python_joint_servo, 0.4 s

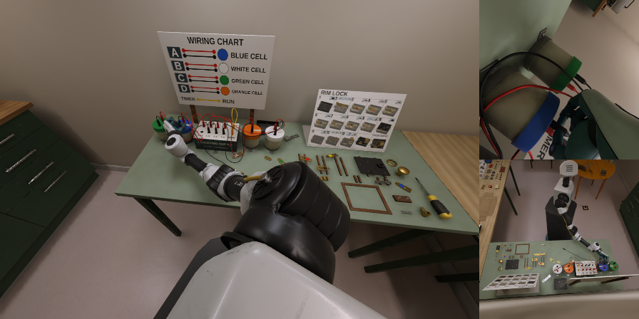R joints 34 18 41 -91 -27 19, 652 -513 132, 23 -97 -6, 97 23 -6, 0, tips 18 35 106, 19 56 108, 7 45 63, -10 43 56, -22 42 51. Torso joints 409. Base. Head -60 50. Camera 34 -70 658, 32 -55 -77, -86 -51 1
arm.servo_j([0.594, 0.313, 0.721, -1.585, -0.473, 0.335])
arm.gripper.move(0.000)
arm.move_thumb(0.018, 0.035, 0.106)
arm.move_index(0.019, 0.056, 0.108)
arm.move_middle(0.007, 0.045, 0.063)
arm.move_ring(-0.010, 0.043, 0.056)
arm.move_little(-0.022, 0.042, 0.051)
torso.move(0.409)
base.move(0.000, 0.000, 0.000)
head.move(-1.040, 0.871)

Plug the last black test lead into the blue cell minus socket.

arm.servo_j([0.590, 0.310, 0.732, -1.567, -0.474, 0.312])
arm.gripper.move(0.006)
arm.move_thumb(0.018, 0.031, 0.107)
arm.move_index(0.018, 0.060, 0.107)
arm.move_middle(0.007, 0.045, 0.062)
